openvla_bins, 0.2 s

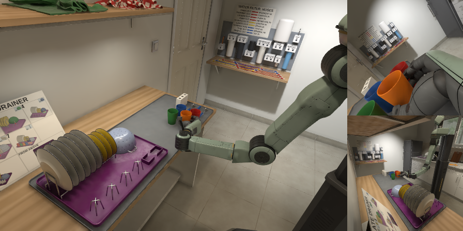R 73 26 1240, -36 -26 89, 93 -14 34, 50, tips 19 21 148, 30 91 150, 8 89 150, -14 49 72. Base. Camera 726, 9 -85 -52

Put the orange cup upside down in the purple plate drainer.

118 122 110 151 117 104 78 128 128 128 128 128 128 128 128 128 128 128 127 128 128 128
